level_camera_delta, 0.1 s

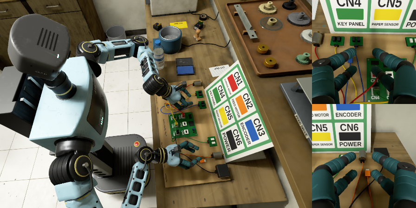R 114 765 197, 93 34 10, 10 0 -99, 26, tips 19 -21 131, 19 21 131, -19 21 131, -19 -21 131. L 101 752 457, 69 72 6, 10 -1 -99, 26, tips 19 21 131, 19 -21 131, -19 -21 131, -19 21 131. Base. Camera 879, -6 86 51, 100 7 0

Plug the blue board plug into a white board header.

R500500500500500500501i500499500m500500500r500500500 L504516525503499474500t500500500i500501500m500501500r500500500 B500500500
